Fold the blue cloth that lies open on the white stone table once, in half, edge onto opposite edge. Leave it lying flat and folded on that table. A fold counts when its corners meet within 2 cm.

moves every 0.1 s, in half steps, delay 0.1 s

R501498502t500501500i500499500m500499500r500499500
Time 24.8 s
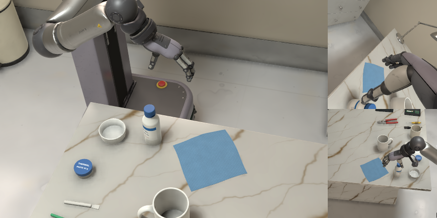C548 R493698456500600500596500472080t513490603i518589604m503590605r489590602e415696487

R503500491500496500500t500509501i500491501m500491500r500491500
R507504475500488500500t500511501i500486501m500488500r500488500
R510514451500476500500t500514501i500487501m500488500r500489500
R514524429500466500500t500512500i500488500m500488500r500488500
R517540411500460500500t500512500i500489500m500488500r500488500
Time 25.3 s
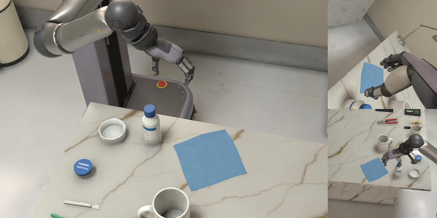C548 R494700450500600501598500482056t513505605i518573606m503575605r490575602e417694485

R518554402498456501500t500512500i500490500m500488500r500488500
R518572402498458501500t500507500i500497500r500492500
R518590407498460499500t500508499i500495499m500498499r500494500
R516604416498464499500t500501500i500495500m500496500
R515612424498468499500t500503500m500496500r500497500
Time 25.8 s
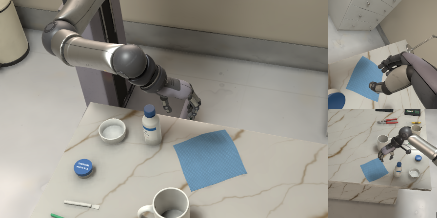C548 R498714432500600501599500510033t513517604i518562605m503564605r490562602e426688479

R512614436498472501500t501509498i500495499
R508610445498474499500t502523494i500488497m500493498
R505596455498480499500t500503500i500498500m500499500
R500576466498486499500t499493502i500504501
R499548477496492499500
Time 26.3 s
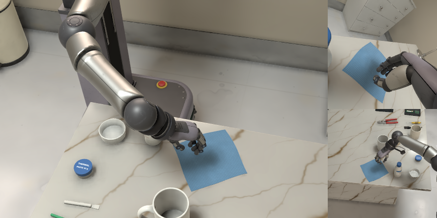C548 R500735421500600502596499527019t513526603i518556605m503558605r490560602e440680474

hold
R501508498498498499500
R501502502
hold
hold
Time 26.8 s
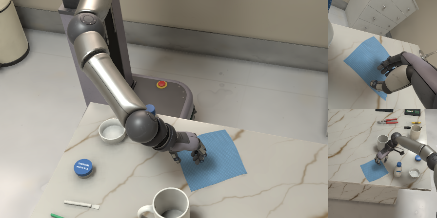C548 R500738420501600500596499529027t512520605i518559605m503559605r490560602e443679473

R501500502
R500508500
R500520500
R499530498
R500536500
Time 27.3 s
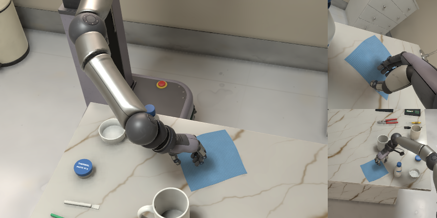C548 R500741419501600500596499529027t512520605i518559605m503559605r490560602e445679473

R498534501
R499528502
hold
hold
hold
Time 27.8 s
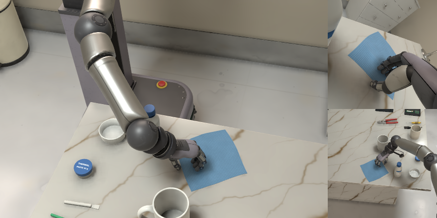C548 R500745419501600500596499529027t512519604i518559605m503559605r490560602e448679473

hold
Rt500499500i500501500
hold
Rt500498500i500494500m500494500r500495500
Rt501503500i501494500m500492500r499494501
Rt502513501i501494501m500492500r499494501
Rt502513500i500494500m500491498r500493500
Ri500494500m500491497r501492499
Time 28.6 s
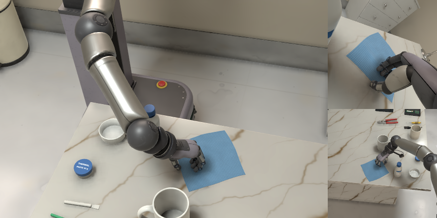C548 R499745419501600500596499528019t513521605i518554606m503551605r489554603e448679473

Ri499493499m500492498r501493499
Ri499493499
hold
hold
hold
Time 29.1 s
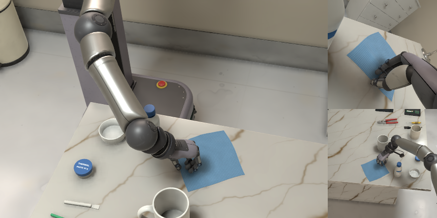C548 R499745419500600499596500528007t513523606i517544605m503542603r490546602e448679473

R506506505500500506500
R508500506498500513500
R511494507495500525500t501507499
R511486507491500532500
R510482505488500537500t501504500
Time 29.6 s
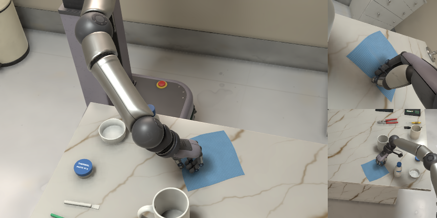C548 R500745419490599498595511529000t514530605i517543604m503542603r490546602e448678473

R508482506487500540500
R507488504486500542500
R507492504486500542500
R507494504486500544500
R507496504486500544500
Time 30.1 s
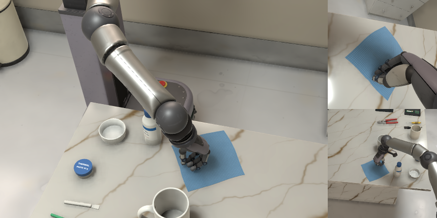C548 R500742419463592489588539526000t514532605i517544605m503542603r490546602e455674473

R507496504486500544500
R507498504488500541500
R507498504488500541500
R507498504488500541500
R507500504486500542500
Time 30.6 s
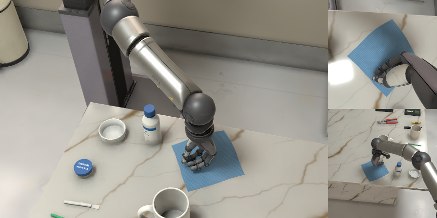C548 R501742419438577482573564522000t514532605i517544605m503542603r490546602e467671474

R508500506486500542500
R508500506486500544500
R507500504488500541500
R507502504490500536500
R506502505492500530500
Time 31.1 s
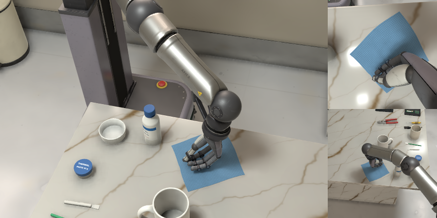C548 R502741419420555476552584515000t514532605i517544605m503542603r490546602e482675479

R504500505493500519500
hold
hold
hold
hold
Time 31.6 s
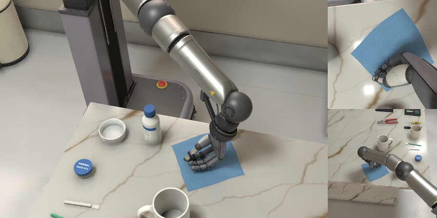C548 R502741420415547475545588513000t514532605i517544605m503542603r490546602e486678481

hold
hold
R499496504
hold
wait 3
R497496503502500493500t498493500i500510501m500512503r500507500
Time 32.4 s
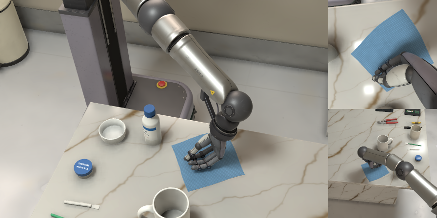C548 R502741420415547475545588513000t514532605i517544605m503542603r490546602e486677480

R494494502504500486500t498487500i500515501m500517503r500511500
R492490500507502475500i500514501m500515502
R492490500511502467500m500508500r500508500
R490490501511502461500m500506500
R490492501512502459500m500504500
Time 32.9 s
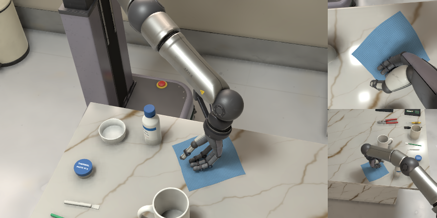C548 R501740420424561478558579517027t512519605i517559606m503559605r490559602e477672477

R490492501512502457500m500502500
R490492501512502457500m500499500
R492492500512502457500m500499500
R492492500511500459500
R490494501511500459500
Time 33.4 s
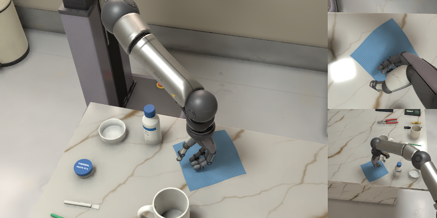C548 R500740420444582485579558522028t512519605i517560606m503560605r490560602e462670474

R490494501511500459500
R490496501512500457500
R489496499512500457500
R489500499512500457500
R489502499510500457500
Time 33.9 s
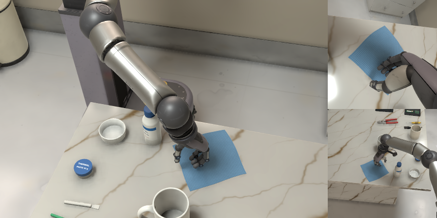C548 R499740419470595492592531525028t512519605i517560606m503560605r490560602e450674473

R490504501512500459500
R490506501511500459500
R490506501510500464500
R492506500508500470500
R494502500504502480500
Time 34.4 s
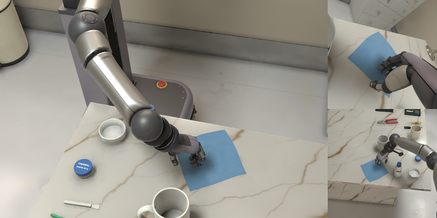C548 R498742419495600499596505527028t512519605i517560606m503560605r490560602e443679473

hold
hold
hold
hold
R506502505500498500500
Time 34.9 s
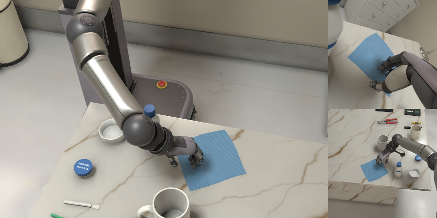C548 R498742419500600500597500526028t512519605i517560606m503560605r490560602e442680473

R510506505
R510512505500496500500
R509516503
R506518505
R503518503
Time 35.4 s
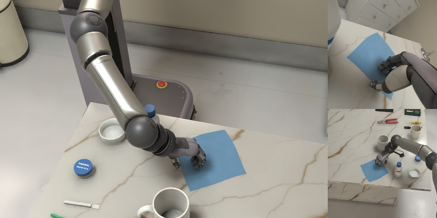C548 R499744419500600500596500528028t512519605i517560606m503560605r490560602e446679473

hold
hold
Rt500501499
Ri501501499
hold
hold
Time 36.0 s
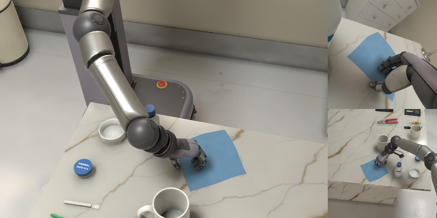C548 R500745419501600500596499528029t513518604i518559605m503560605r490560602e447678473

R499506502498500507500t500504500i500497500m500496500r500496500
R501506502497500509500t500511500i500490500m500490500r500495500
R501506502497500511500t500511500r500495500
R499508502t501506499i500498500m500499500r500495500
Rt502517494i499492497m500496498r500493500
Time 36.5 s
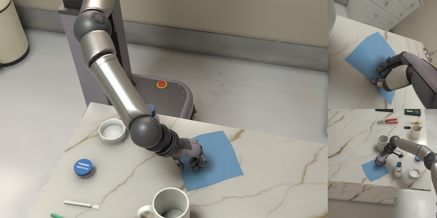C548 R500745419497600498596504528012t513527604i518552605m503551605r490554602e448678473

Rt503527488i499486495m500492497r500493500
R497508503t503526487i499485494
Rt502516491i500490496
Rt503513493i500489496m500496499r500498500
Rt503511494
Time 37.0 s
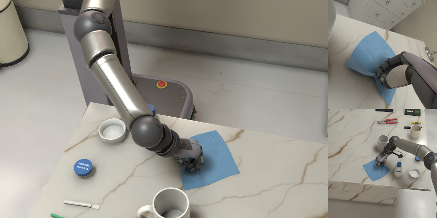C548 R500745419496600498596505528000t512543598i518546603m503545603r490547602e447678473

Rt503510496i498491497r500498500
Rt500486506i500505503m500505503r500503500
Ri500506503
Rt501489504i500506503
R502500499500500500500i499507503
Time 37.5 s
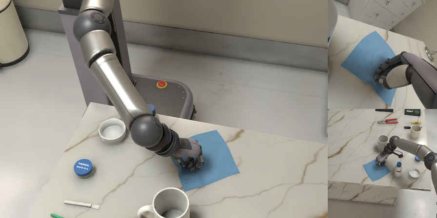C548 R500745420496600498596505528000t512533603i518545604m503546604r490549602e447678473

Rt500496501i499508503m500504502r500501500
Ri499509503m500504502
Ri500508502
Ri500508502m500503501
hold
Rt500499500i501508501m501503500r500501500
R501502504t500491500i501518500m501512500r500508500
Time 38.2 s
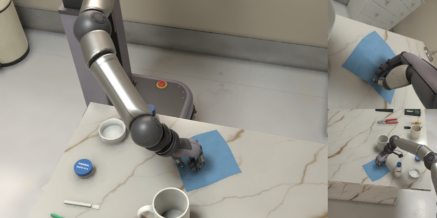C548 R500745419496600498596504527008t512529604i517549606m503550606r490550602e447678473

R499498504500500500500t500489500i501521499m501516499
R499492502501498498500i501521499m500515499r500508500
R496488501503498495500m500508500r500506500
R491486498504494493500i500504499m499498500
R486486496504490493500i500492501m499494501r500502500
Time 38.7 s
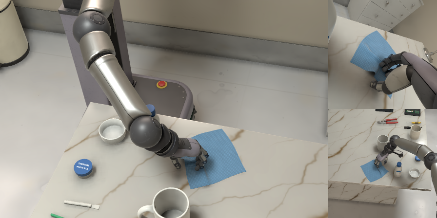C548 R499744419498600500596502529038t512518604i518572604m504566605r490561602e447678473

R484490496503488495500i500490501
R486494496501488496500i500491501m500497500
R489496499
hold
hold
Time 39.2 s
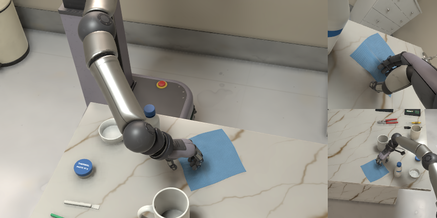C548 R497743418501600501594499535030t512518604i518561606m503561605r490561602e450678473

R499498502
hold
hold
R504498507
R508498514500502500500
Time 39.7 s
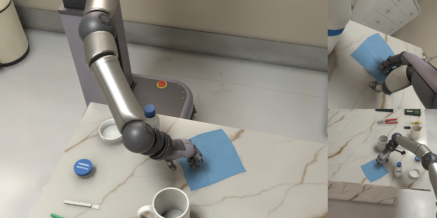C548 R497743418501600501594499535030t512518604i518561606m503561605r490561602e450678473

R512502517
R514506519498504501500
R510512514
R507514510
R504516505
